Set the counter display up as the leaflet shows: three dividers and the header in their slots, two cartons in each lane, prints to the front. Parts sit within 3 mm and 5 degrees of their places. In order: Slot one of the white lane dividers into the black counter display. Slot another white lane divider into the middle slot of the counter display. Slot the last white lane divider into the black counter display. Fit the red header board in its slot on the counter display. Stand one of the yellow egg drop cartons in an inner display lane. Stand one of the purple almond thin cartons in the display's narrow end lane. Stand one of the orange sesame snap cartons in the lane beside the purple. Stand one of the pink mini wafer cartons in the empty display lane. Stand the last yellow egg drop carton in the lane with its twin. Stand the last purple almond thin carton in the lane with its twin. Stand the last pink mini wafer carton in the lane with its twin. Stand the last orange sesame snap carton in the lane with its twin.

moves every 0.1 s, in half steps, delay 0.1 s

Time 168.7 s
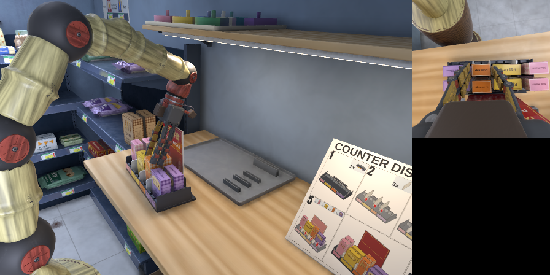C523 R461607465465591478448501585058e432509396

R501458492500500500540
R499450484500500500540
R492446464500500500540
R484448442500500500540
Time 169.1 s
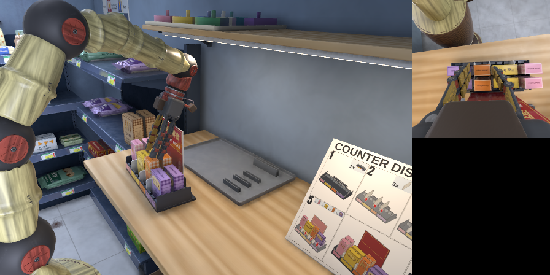C523 R461599463465591478448501585059e429507392

R476452425500500500540
R475456421500500500540
R478466427498498500540
R482474440498498502540
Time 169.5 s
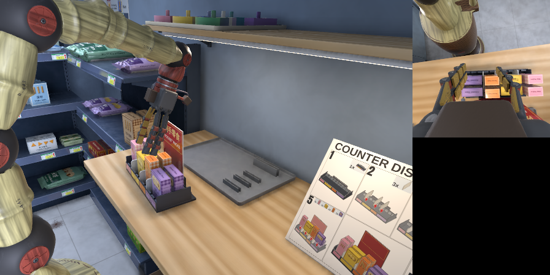C523 R456591451465591478448501586082e423503381

R487482457498500502540
R493488472498500502532
R496492485
R499496494500500500500
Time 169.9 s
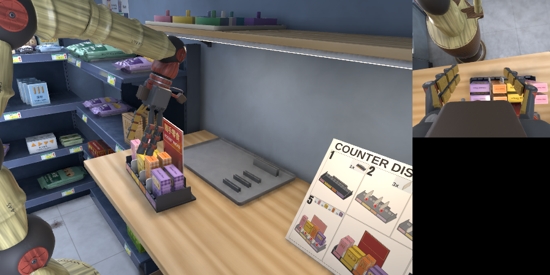C523 R454587441465591478448501585117e419502373

hold
hold
hold
hold
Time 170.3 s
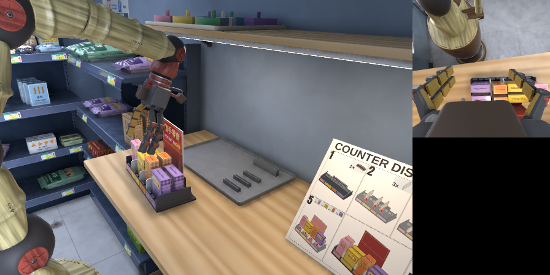C523 R453587441465591478448501585132e418502373

hold
hold
hold
hold
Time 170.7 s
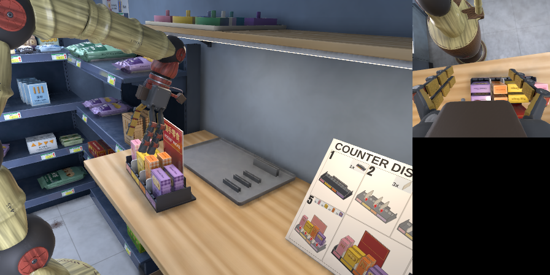C523 R453587441465591478448501585132e418502373

hold
hold
hold
hold
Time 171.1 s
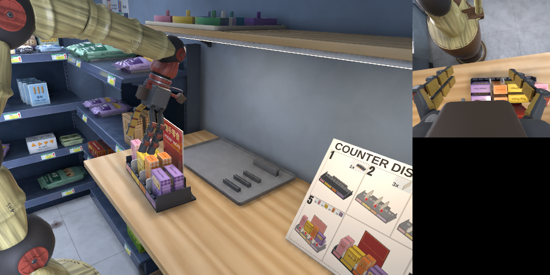C523 R453587441465591478448501585132e418502373

done
